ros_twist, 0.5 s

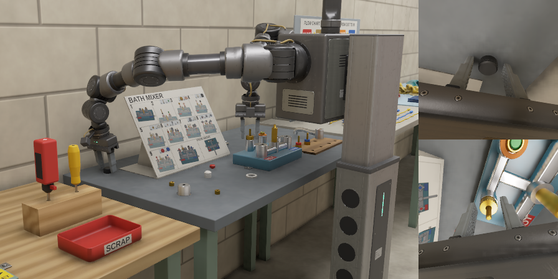R 338 52 920, 0 0 -100, -77 -63 0, 41. L 585 528 839, 2 -19 -98, 99 15 -1, 50. Base. Camera -792 1430 1304, 68 -70 -22, -71 -70 1

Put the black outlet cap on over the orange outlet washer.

right_twist: {linear: {x: 0.000, y: 0.000, z: 0.000}, angular: {x: 0.00, y: 0.00, z: 0.00}}
right_gripper: {position: 0.041}
left_twist: {linear: {x: 0.000, y: 0.001, z: -0.002}, angular: {x: 0.00, y: 0.00, z: 0.00}}
left_gripper: {position: 0.023}
cmd_vel: {linear: {x: 0.000, y: 0.000}, angular: {z: 0.000}}
